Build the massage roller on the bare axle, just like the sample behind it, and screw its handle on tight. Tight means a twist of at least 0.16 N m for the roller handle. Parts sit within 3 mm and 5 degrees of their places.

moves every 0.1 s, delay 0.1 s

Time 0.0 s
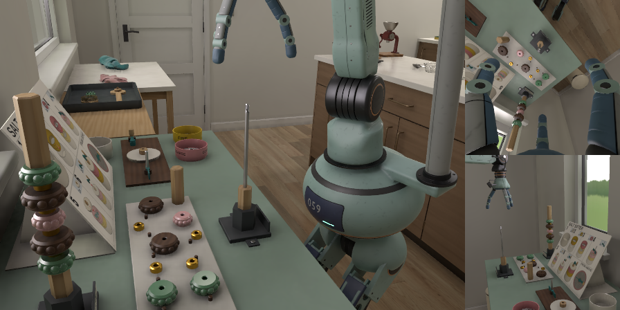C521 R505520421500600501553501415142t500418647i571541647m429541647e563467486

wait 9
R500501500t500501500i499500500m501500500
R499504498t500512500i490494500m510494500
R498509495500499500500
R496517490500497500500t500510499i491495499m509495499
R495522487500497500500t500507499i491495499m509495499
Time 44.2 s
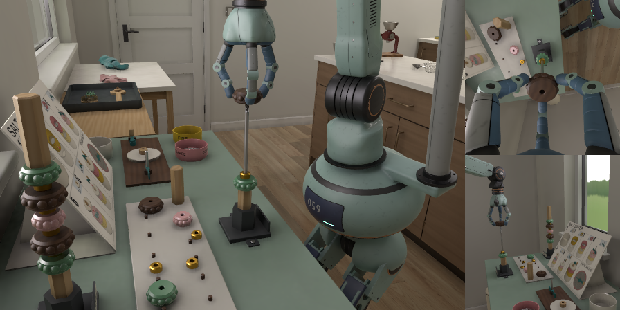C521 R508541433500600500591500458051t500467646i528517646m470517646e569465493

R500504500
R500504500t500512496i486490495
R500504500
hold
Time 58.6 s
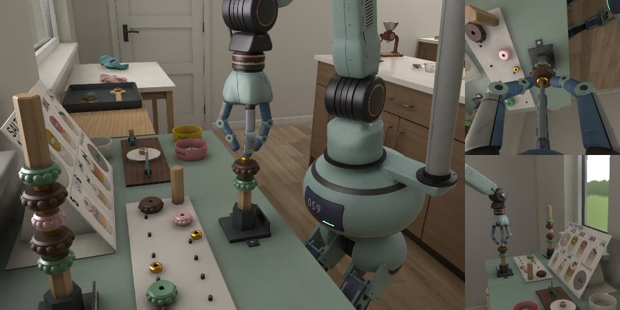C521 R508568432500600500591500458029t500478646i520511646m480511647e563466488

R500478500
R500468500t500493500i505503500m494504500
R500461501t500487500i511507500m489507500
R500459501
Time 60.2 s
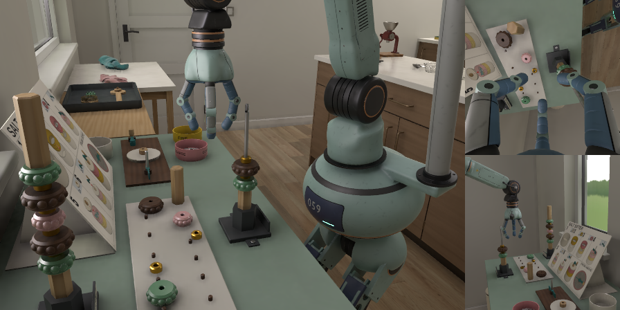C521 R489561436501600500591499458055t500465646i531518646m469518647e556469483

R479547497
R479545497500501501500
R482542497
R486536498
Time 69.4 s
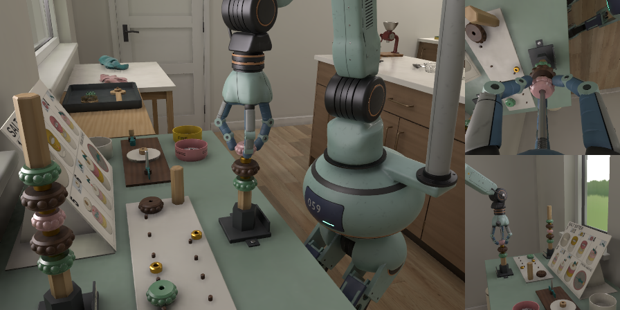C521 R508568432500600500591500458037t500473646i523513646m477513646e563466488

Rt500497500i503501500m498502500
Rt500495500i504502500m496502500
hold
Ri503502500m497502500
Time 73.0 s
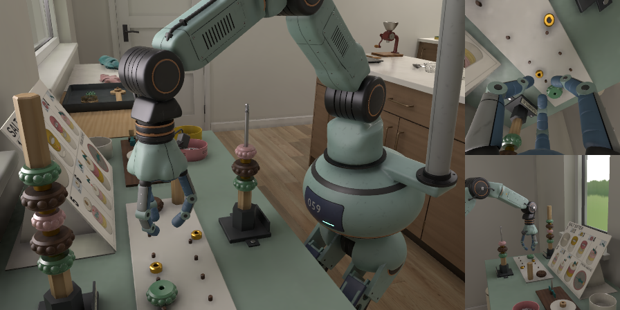C521 R470591397501600501563500422032t500476647i521512646m479512647e528496453

R497516498
R499509499
R500504500
R500502500
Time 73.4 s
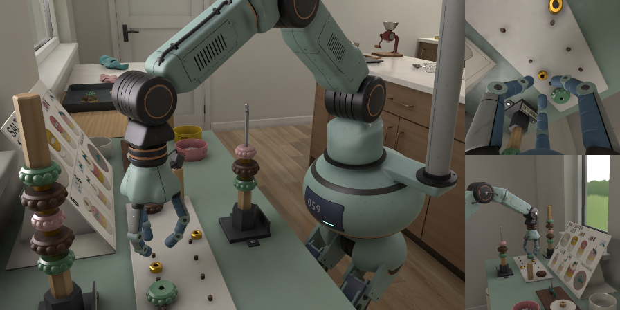C521 R468598395500600500562500422032t500476647i521512646m479512647e526500450

hold
hold
R500502500500501500500
R500505500
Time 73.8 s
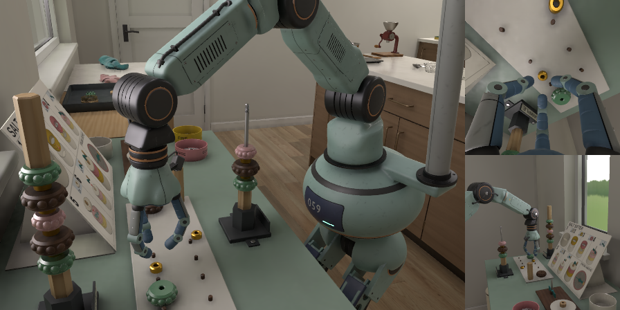C521 R468599395500600500562500421032t500476647i521512646m479512647e526500450

R500510500500503500500
R500514499500504500500
R499517499500503500500
R499517500500502500500
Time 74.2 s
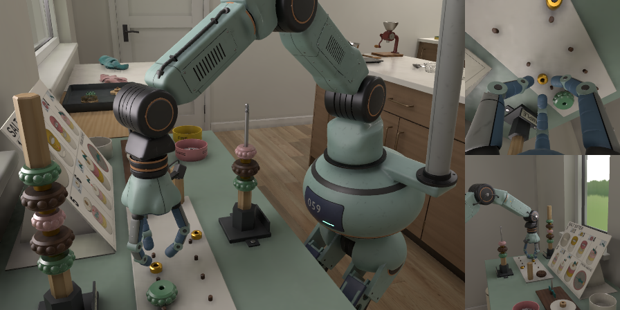C521 R468603395500600500558500419032t500476647i521512646m479512647e525502449

R500515500
R500510500
R500507500
R500505500
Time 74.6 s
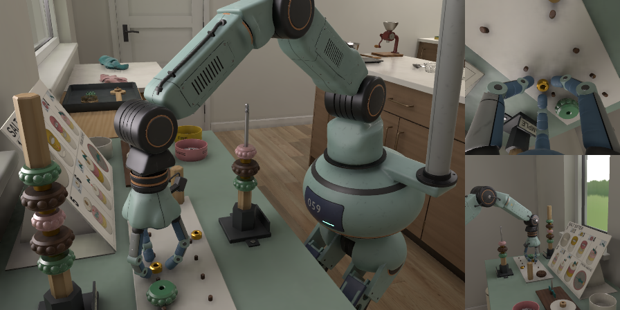C521 R468609395500600500557500418032t500476647i521512646m479512647e523505448

hold
Rt500505500i496498500m504498500
hold
Rt500505500i496498500m505497500
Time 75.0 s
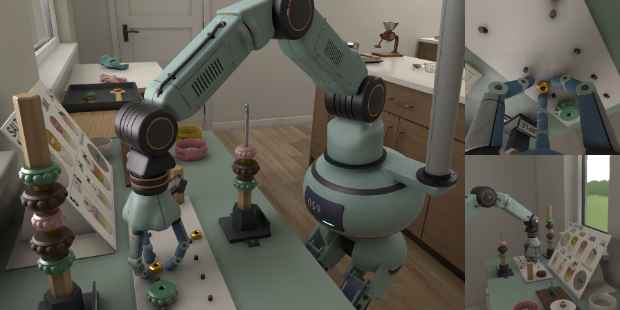C521 R468610395500600500557500418029t500478647i520512647m481511647e523505448

Rt500505500i496497500m505497500
Rt500505500i496497500m505497500
Rt500505500i496497500m505497500
Rt500501499i498499499m502499499
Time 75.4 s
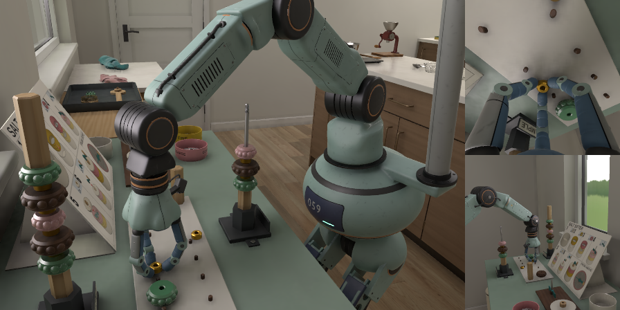C521 R468609395500600500557500418019t500483647i516509647m485508647e523505448

Rt500504498i494497497m506497497
Rt500508496i490495494m510495494
Rt500509496i488494494m512494494
Rm511494494
Ri489494495
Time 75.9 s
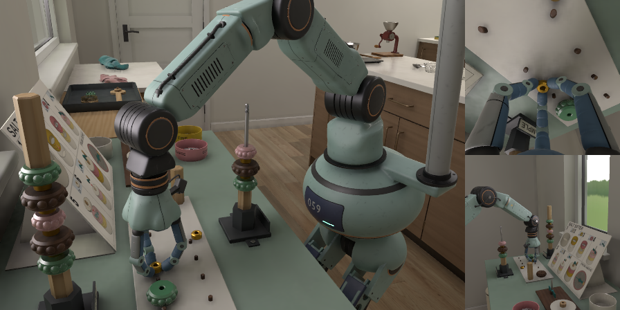C521 R468610395500600500557500418017t500484646i515509646m486508646e523505448

hold
hold
R501496500
R501489501
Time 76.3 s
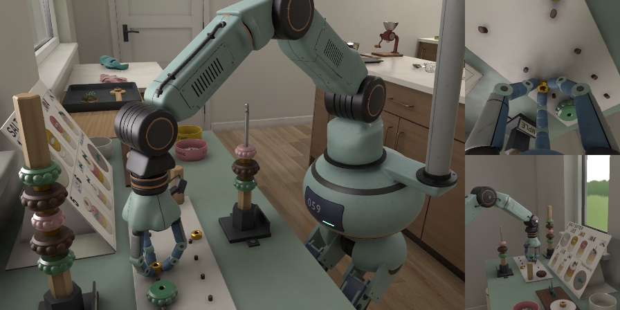C521 R468610395500600500557500418017t500484646i515509646m486507646e523505448

R503479503500499500500
R506470506500498500500
R513463512500495500500
R519459517500493499500
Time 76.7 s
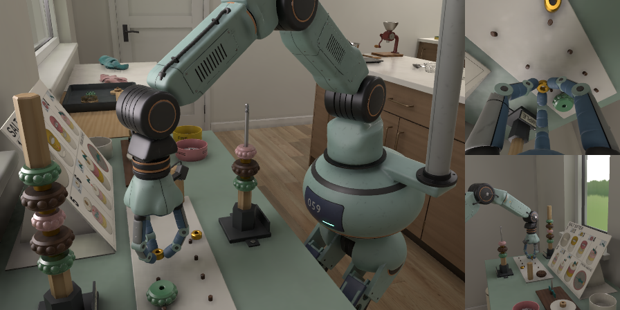C521 R469601396500600500559500419017t500484646i516509646m486507646e526500450

R522457520500492500500m511496495
R523458521500491500500
R523458521501491499500
R523459521501491499500
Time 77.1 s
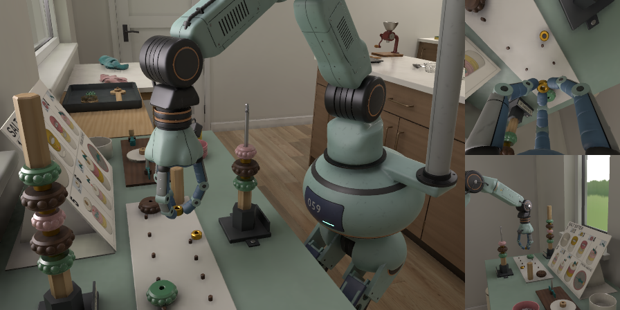C521 R478583404499600499568500427017t500484646i516509646m486508646e536485460

R523459521501491499500
R523458521500491500500
R523459521500491500500
R523458521501491499500
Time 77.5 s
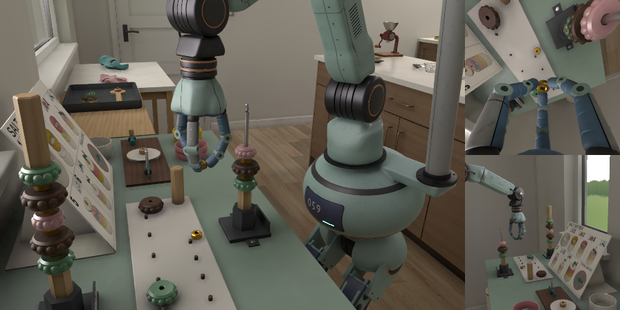C521 R488565413499600500577500436017t500484646i516509646m487508646e547475472

R523459522501491499500
R523461522501491499500
R523466522500492499500
R520473520500493500500
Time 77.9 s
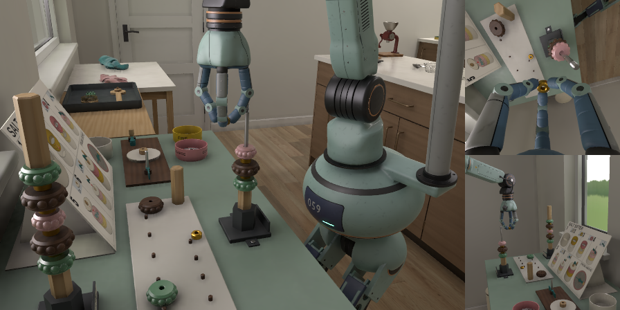C521 R498547423500600500585500447017t500484646i516509646m487508646e559468483

R517479517501493500500
R514486514501494499500
R510496510500496499500
R506505507500498500500
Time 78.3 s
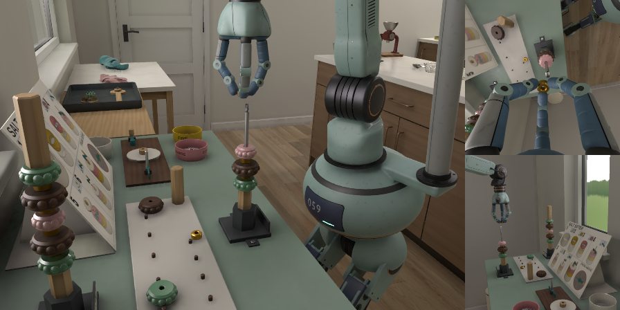C521 R506538430500600500590500456017t500484646i516509646m487508646e567465492

R503509503
R501507500
R500504500
hold
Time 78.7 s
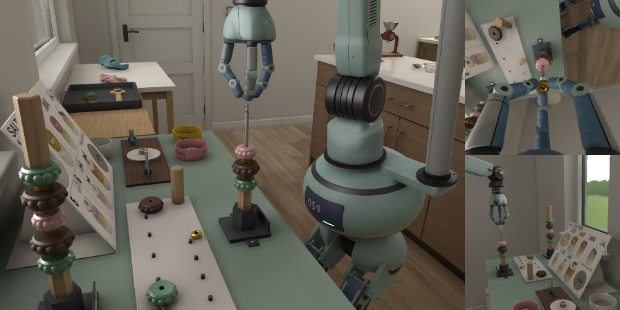C521 R508541432500600500591500458017t500484646i516509646m487508646e569465493

hold
Ri488494494m510495495
hold
R499500499
R499501499
R500503499
